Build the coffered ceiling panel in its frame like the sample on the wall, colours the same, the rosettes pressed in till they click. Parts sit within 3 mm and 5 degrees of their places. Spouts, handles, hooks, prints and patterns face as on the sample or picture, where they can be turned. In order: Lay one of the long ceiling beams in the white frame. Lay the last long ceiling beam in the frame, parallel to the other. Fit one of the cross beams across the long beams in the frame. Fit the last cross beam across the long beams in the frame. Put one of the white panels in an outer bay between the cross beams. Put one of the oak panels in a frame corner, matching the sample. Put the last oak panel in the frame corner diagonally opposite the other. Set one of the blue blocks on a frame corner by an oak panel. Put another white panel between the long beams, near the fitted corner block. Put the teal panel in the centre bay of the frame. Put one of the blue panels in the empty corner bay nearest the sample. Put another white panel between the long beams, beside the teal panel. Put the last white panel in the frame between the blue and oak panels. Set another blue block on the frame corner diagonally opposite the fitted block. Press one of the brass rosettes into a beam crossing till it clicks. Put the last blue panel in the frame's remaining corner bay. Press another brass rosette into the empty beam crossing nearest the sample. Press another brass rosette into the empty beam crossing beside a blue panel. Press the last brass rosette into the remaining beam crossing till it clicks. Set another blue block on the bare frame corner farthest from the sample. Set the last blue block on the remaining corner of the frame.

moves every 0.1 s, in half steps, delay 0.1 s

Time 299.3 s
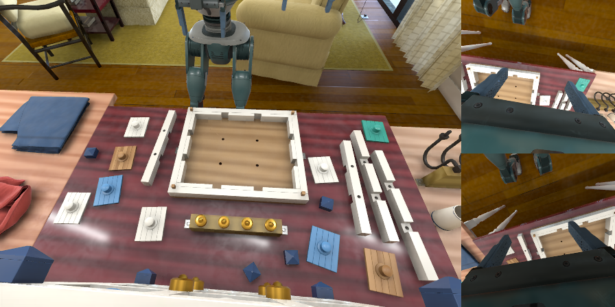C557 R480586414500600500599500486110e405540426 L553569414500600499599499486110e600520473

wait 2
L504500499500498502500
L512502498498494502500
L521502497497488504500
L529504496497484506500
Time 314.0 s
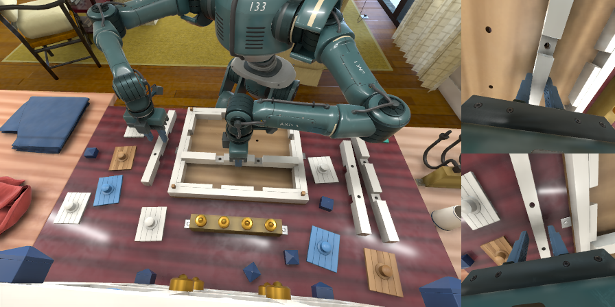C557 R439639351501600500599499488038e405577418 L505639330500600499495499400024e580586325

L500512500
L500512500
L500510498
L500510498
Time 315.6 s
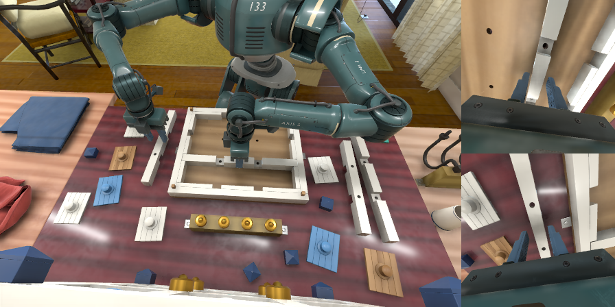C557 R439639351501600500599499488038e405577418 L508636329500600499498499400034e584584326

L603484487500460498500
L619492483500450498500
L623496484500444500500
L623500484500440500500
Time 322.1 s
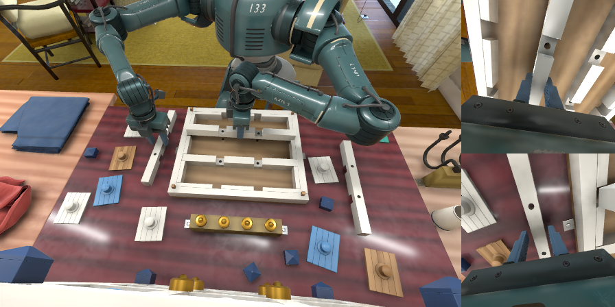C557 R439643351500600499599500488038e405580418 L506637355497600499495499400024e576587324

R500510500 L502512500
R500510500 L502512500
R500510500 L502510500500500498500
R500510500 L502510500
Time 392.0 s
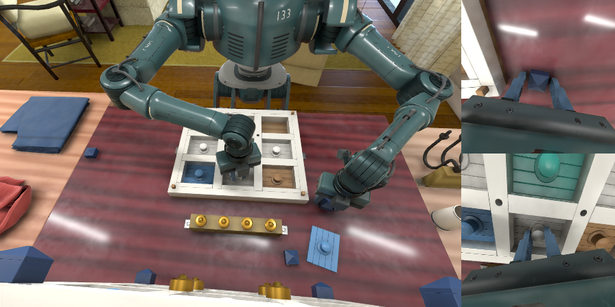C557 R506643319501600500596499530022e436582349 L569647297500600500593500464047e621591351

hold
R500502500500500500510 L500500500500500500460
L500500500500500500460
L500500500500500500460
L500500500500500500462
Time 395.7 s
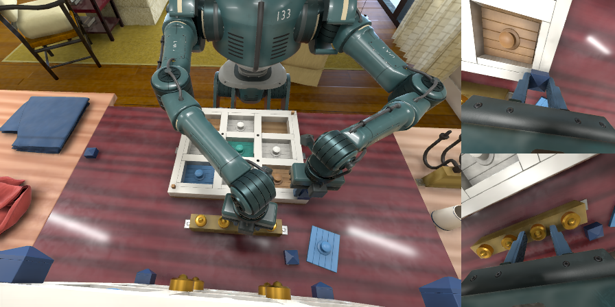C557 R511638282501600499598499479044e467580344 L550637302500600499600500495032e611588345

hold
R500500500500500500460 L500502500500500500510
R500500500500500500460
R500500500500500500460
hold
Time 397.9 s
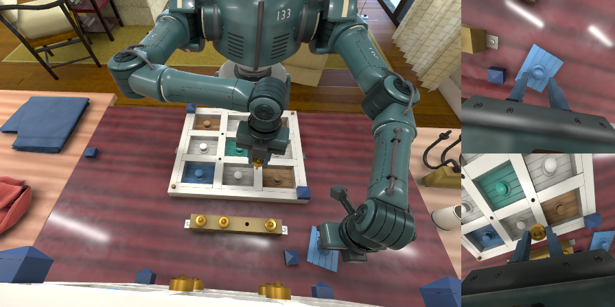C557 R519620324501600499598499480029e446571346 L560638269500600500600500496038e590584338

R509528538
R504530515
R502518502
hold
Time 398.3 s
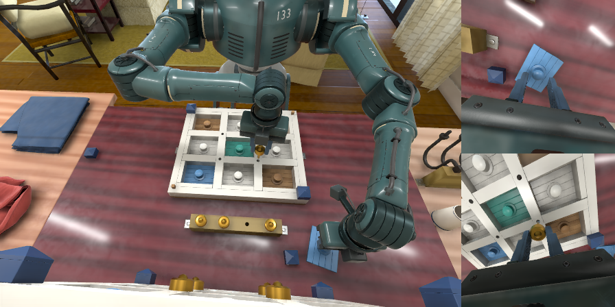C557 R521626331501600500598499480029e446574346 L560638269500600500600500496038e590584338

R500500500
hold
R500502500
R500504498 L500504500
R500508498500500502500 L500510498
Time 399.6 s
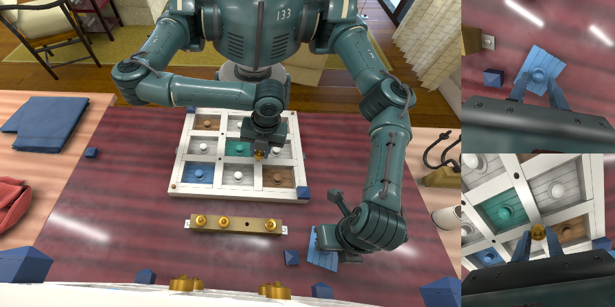C557 R521630331501600500598499480029e446576346 L560642269500600500600500496038e589587338

R500510500 L500510500
R500512500 L500510500
R500512500 L500510500
R500510500 L500510500
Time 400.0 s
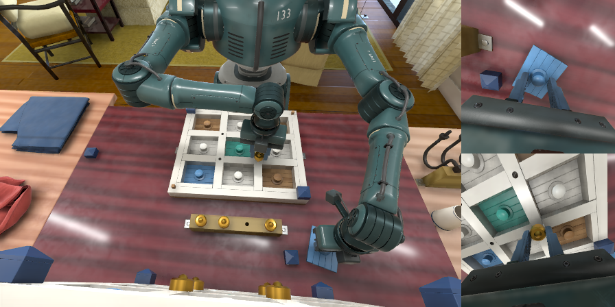C557 R521633331501600500598499480029e446577346 L560644269500600500600500496038e589588338

R500510500
R500510500
R500510500
R502510500
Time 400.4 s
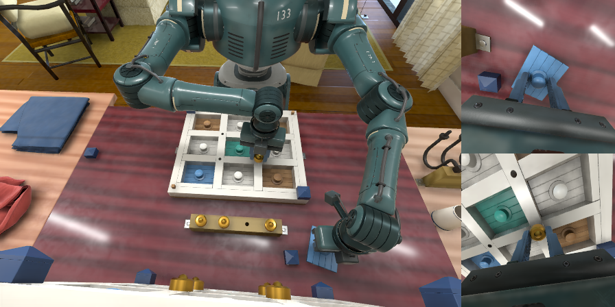C557 R521635331501600500598499480029e446578346 L560646269500600500600500496038e589588338

R500510500
R500510500
R500512500
R500512500
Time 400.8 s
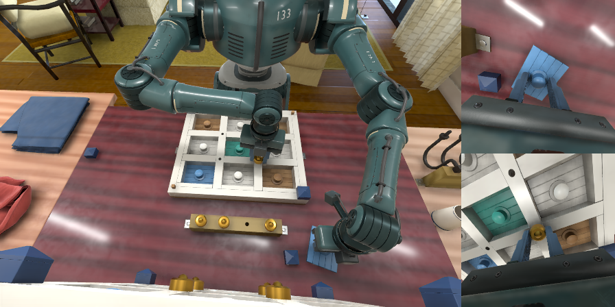C557 R521637331501600500598499480029e446579346 L560645269500600500600500496038e589588338

R500514500
R500518502
R500524502
R500528502
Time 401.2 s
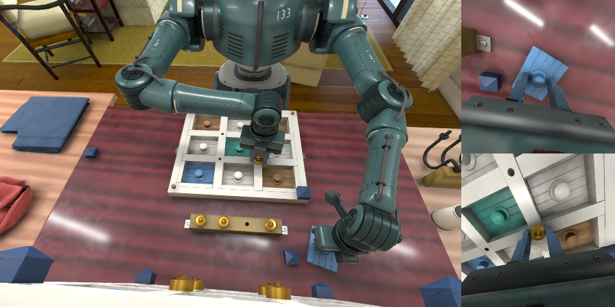C557 R521637331501600499598499480029e446580346 L560645269500600500600500496038e589588338

R500530502
R500532502
R500500500 L500502498
hold
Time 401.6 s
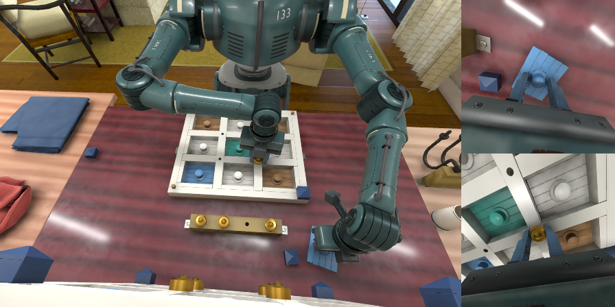C557 R521638331501600499598499480029e447580346 L560645269500600499600500496038e589588338

hold
hold
hold
hold
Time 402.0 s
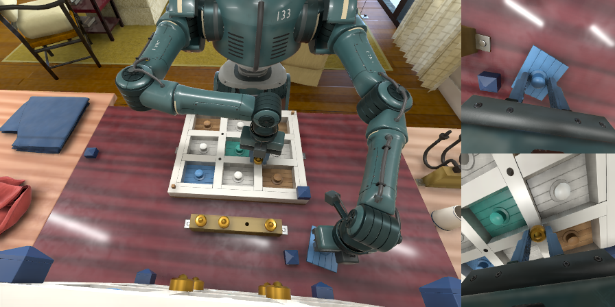C557 R521638331501600500598499480029e446580346 L560645269500600500600500496038e589588338

R500500502500500500511 L500500500500500500462
hold
hold
hold
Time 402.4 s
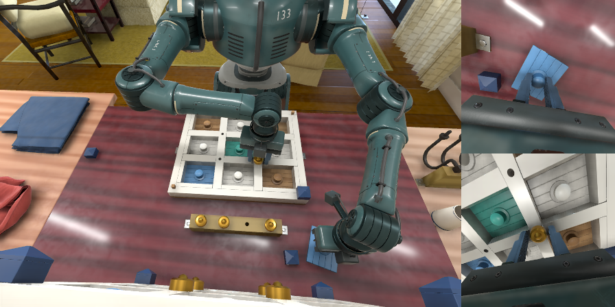C557 R521638331501600500598499480040e446580346 L560645269500600500600500496023e589588338

hold
hold
R500490500 L500490500
R500472498 L500470500
R492462485502500500505 L499446508
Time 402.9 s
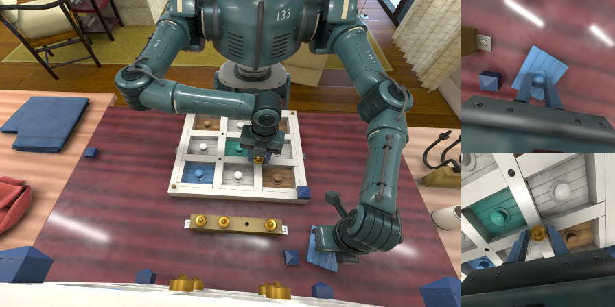C557 R521636331501600500598499480040e446579346 L560643269500600500600500496023e589587338

R479466461 L495424524
R464478433 L488420547500506500500
R452488407 L482434578502514500500
R442492391 L477460602502526500500e576490524
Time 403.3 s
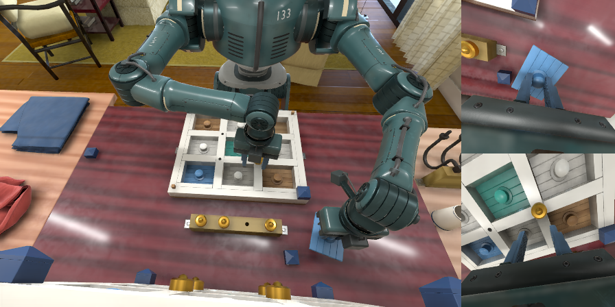C557 R514631318500600501598500480045e444576346 L558627278500600499600500491023e600582340

R440496387498498500500 L475480614502538500500e567500525
R440500387 L472492619504546501500e553508523
R442502391 L472500619504550501500e544512522
R450504407 L472502617502550500500e536506519
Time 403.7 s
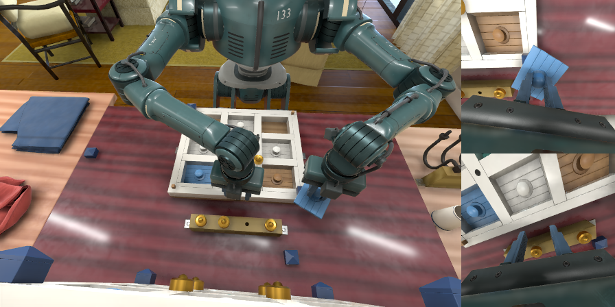C557 R501630294501600501598499480045e446576346 L552624302500600499592499461023e613583345

R463506429 L472502617502552500500e528506516
R477506457 L472502617502552498500
R490504481 L472502617502552498500
L472500617502550500500
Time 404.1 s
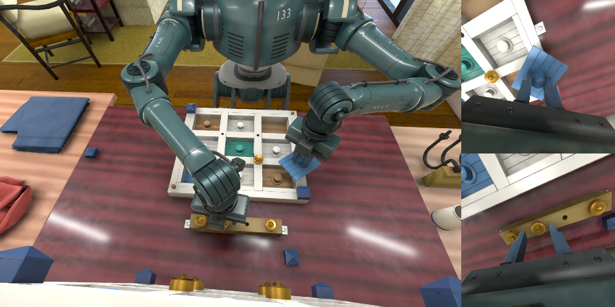C557 R496631283501600500598499480045e452576345 L547625327501600498571498430023e617584347

R502502500500500500500 L472500617502552500500
L472504617502552500500
R502500500 L472508617502550500500e478484485
L474514607504544501500e470478482
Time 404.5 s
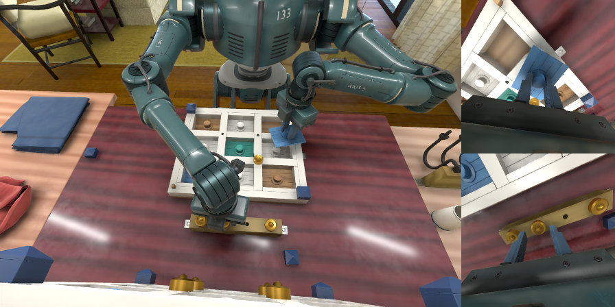C557 R496631283501600501598500480045e452577345 L541625351500600498541498409023e614584346

L478522594504534501500
L483532566502522500500
L492538533
L497530510
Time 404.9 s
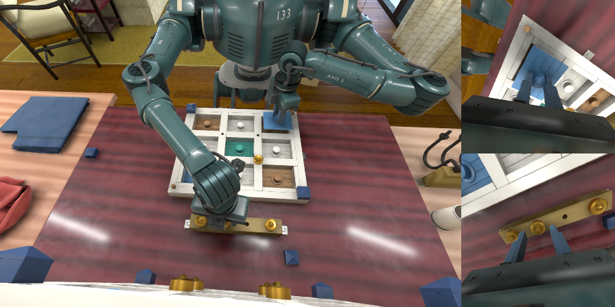C557 R496631283501600500598499480045e452577345 L537631365500600498525498403023e608586343

L500516502
hold
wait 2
R500502500 L500500500
R498508500 L498504500500502500500
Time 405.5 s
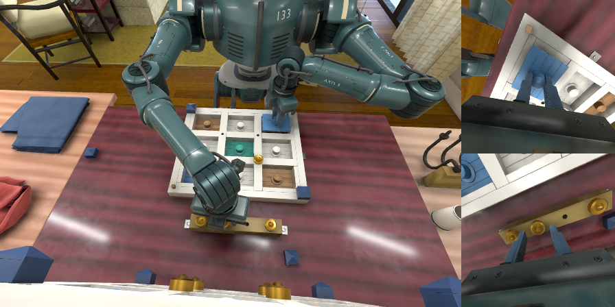C557 R496631283501600500598499480045e452577345 L537634366500600499525499403023e608587343

R498512500 L498508500
R500512500 L500510500
R500512500498500500500 L500510500
R500512500 L500510500
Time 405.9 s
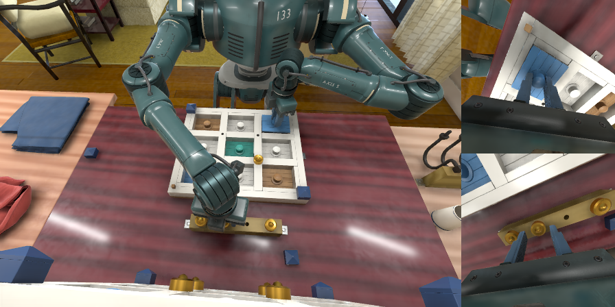C557 R496633283501600500598499480045e451578345 L537635366500600499524499403023e608588344

R500512500 L500510500
R500510498 L500512500
R500510500 L500512500
R500512500 L500510500
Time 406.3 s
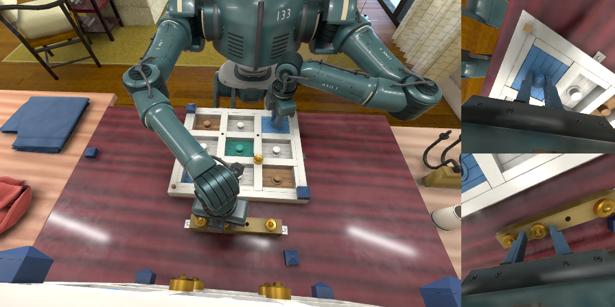C557 R496636283501600500598499480045e451579345 L537638366500600499524499403023e608590344

R500510500 L500510500
L500510500
L500512500
L500512500
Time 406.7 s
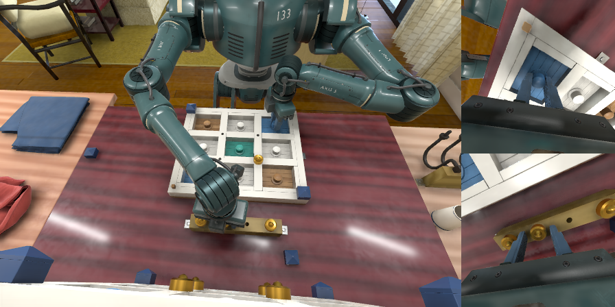C557 R496637283501600500598499480045e451580345 L537640366500600499524499403023e609591344

L500510500
L500510500
L500508500502500500500
hold
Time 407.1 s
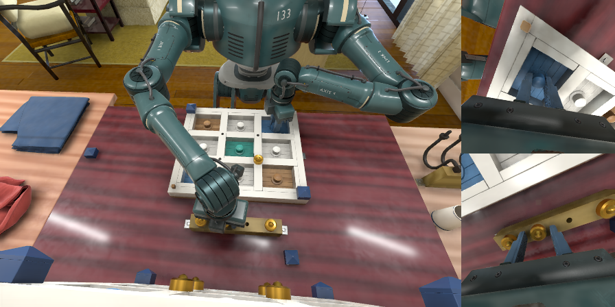C557 R496637283501600500598499480045e451580345 L537642366500600499524499403023e609592345

hold
hold
R500500500500500500460 L500500500500500500510
R500500500500500500460
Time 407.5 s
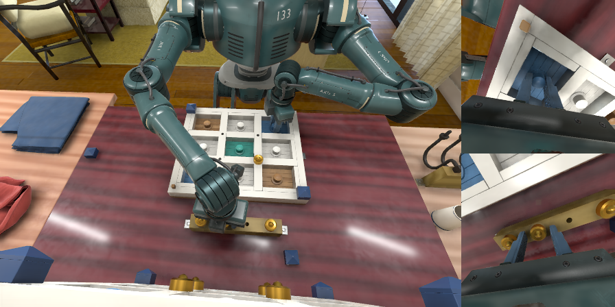C557 R496637283501600500598499480044e451580345 L537643366500600500524500403023e609592345

R500500500500500500461
hold
hold
hold
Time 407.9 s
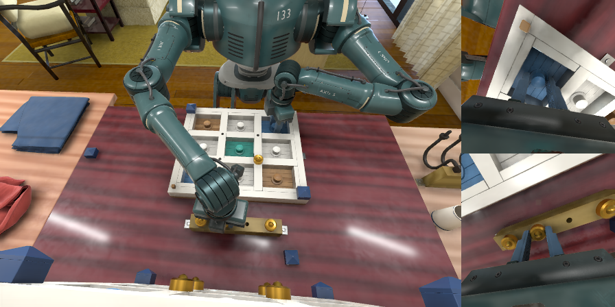C557 R496637283501600500598499480029e451580345 L537643366500600500524500403033e609592345

R500490500 L500490500
R500472500 L500468500
R500450500 L499454494500498500512
R500436500 L498452482500496500500
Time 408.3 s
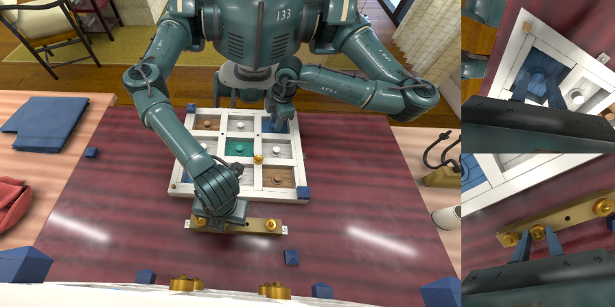C557 R496632283501600499598499480029e451577345 L537637365500600499525500403038e609589344

R500438512 L494460455500488500500
R498452530 L488472420500474498500
R494468558 L484486395500464498500
R491480586 L481494383500458500500
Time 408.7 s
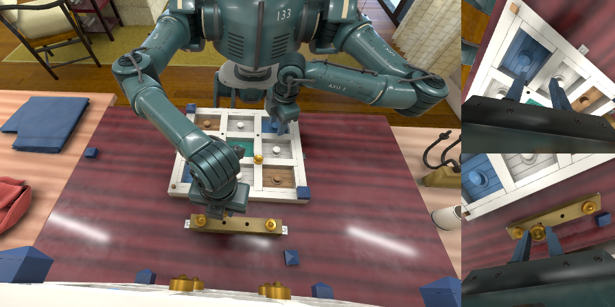C557 R495621290501600499598499480029e445572346 L535630350501600500540500409045e609585343

R490490606 L480498376498456500500
R489496614 L480500376498454500500e475492489
R489500616504498501500 L482502377498454500500e464486485
R489504616 L482502375498454500500
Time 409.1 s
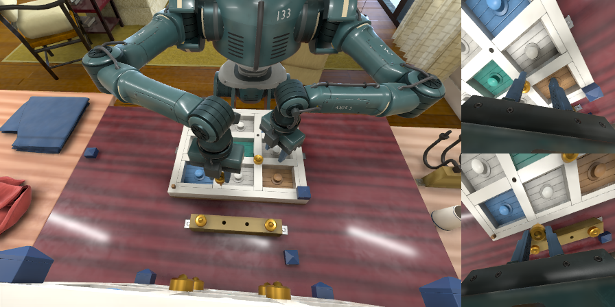C557 R493620313501600499598499481029e428571352 L531630324501600501568500427045e603583341

R490508604 L482502375498454500500
R492512588 L480502374498452500500
R496520560 L480502376498454500500
R498530530 L481502381496456499500
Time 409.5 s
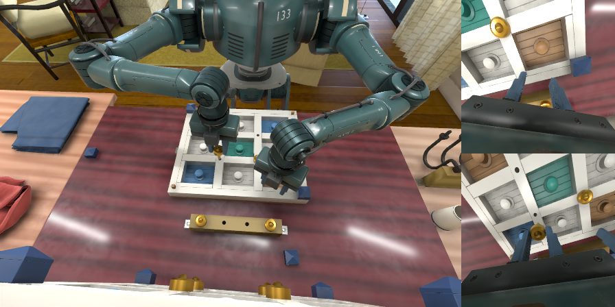C557 R491622331500600500598500481029e420573357 L527630298500600501589500454045e590582338

R499528510 L486502395496464499500
R500514502 L488502422498474500500
L492500451498486500500
hold
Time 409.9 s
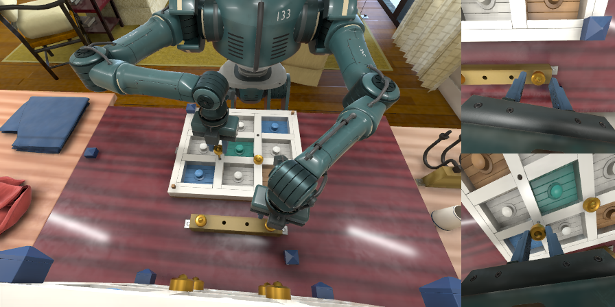C557 R491626333500600501598500481029e419575357 L525630281500600501596500473045e574581337

hold
L500502500498500500500
hold
R500502500 L500504500
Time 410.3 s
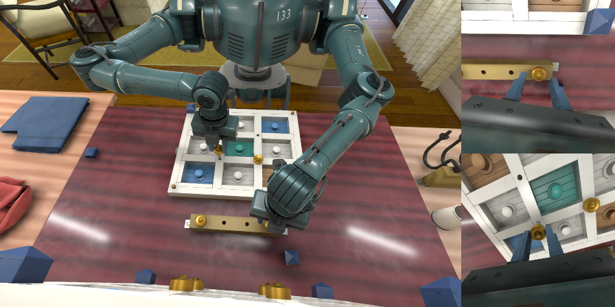C557 R491626333500600501598500481029e419575357 L525630280500600500596500473045e574581337

R502506498498500500500 L502506498498500500500
R502510498 L504508499
R500510500 L502510500
R500510500 L500510500
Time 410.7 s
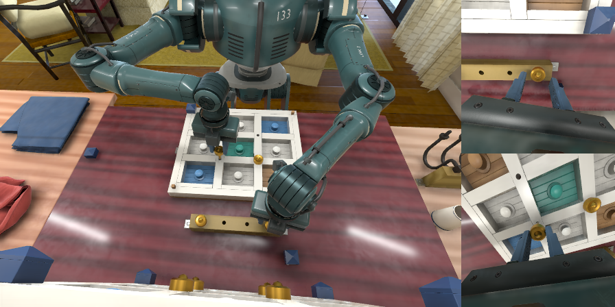C557 R491627332501600500598499481029e419576357 L525632280500600500596499473045e575582337

R500510500 L500510500
R500510500 L500510500
R500510500 L500510500
R500510500 L500510500
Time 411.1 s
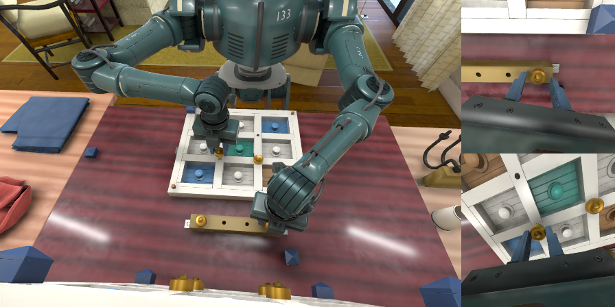C557 R491630332501600500598499481029e419577357 L525634280500600499596499473045e575583337

R500510500 L500510500e500500500
R500510500 L500510500e500498500
R500512500 L500508500
R500512500 L500508500
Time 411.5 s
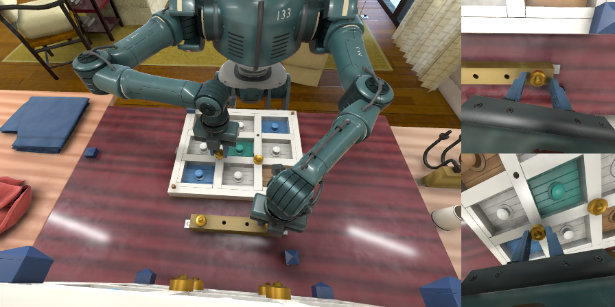C557 R491632333501600500598499481029e419578357 L525636280500600499596499473045e575583337

R500510498
R500508498
R500510500
R500510500
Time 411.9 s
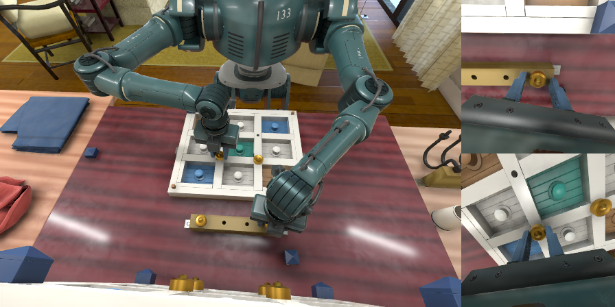C557 R491634332501600500598499481029e419579357 L525637280500600499596499473045e575583337

R500510500
R500510500
R500512502
R500512500
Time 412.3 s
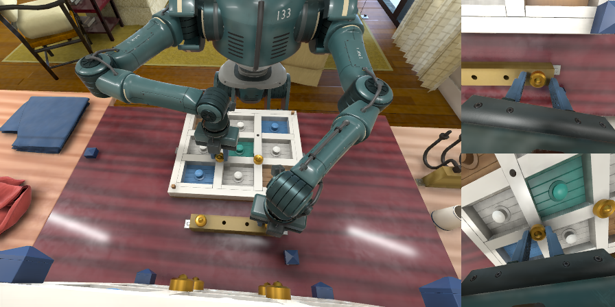C557 R491637332501600500598499481029e419580357 L525637280500600499596499473045e575583337

R500510500
R500512500
R502516500
R502522500
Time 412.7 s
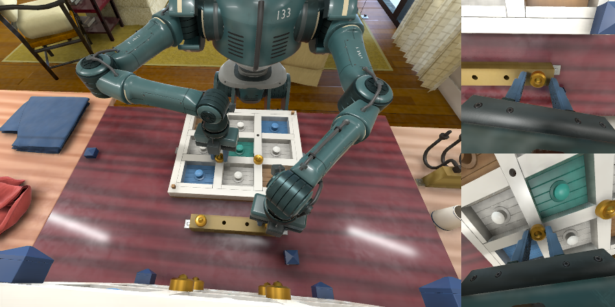C557 R491637332501600499598499481029e419580358 L525636280500600499596499473045e575583337

R502526500
R502528500
R502530500
R500500498500500500500 L500502498
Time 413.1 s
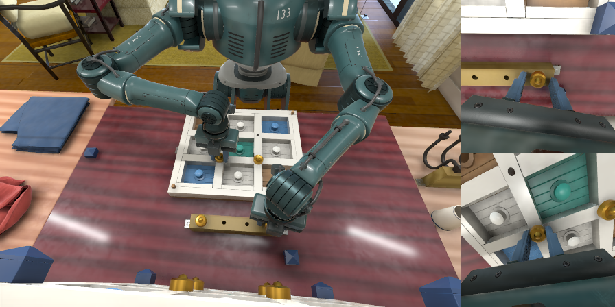C557 R491638332501600499598499481029e419581358 L525636281500600499596499473045e575583337

hold
hold
hold
hold
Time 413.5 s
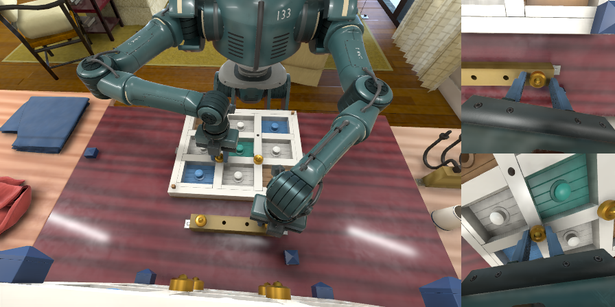C557 R491638332500600499598499481029e419581358 L525637280500600499596499473045e575583337

hold
R502500498500500500511 L500500500500500500460
R502500500500500498500 L500500500500500500460
L500500500500500500460
L500500500500500500467
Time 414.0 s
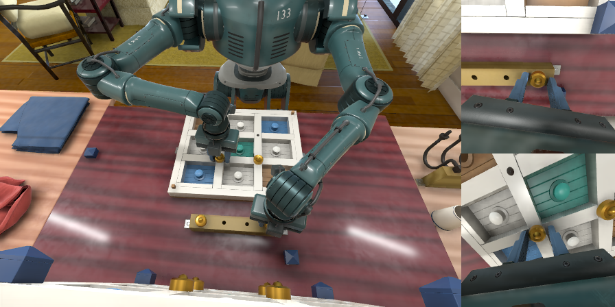C557 R491638332501600499598499481039e419581358 L525637280500600499596499473030e575583337

hold
hold
hold
R500488500 L500484500
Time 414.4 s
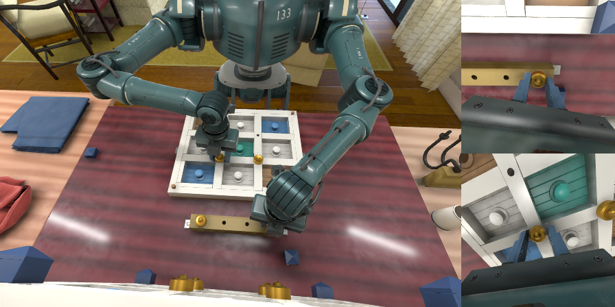C557 R491638332501600499598499481040e419581358 L525637280500600499596499473029e575583337

R500470498500500500505 L500462500
R496464481 L500442500
R491468459 L500434502
R485478429502500500500 L499444524
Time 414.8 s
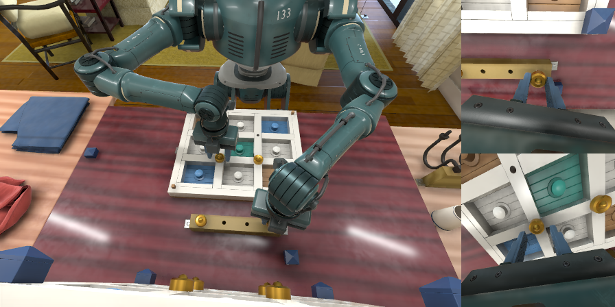C557 R490632328501600499598499481045e420578357 L525626280500600499596499473029e575578337

R479488402 L497460554
R475494386 L497478586e564498502
R473498381500498500500 L495488612e568502505
R475500384 L495496628e561508508
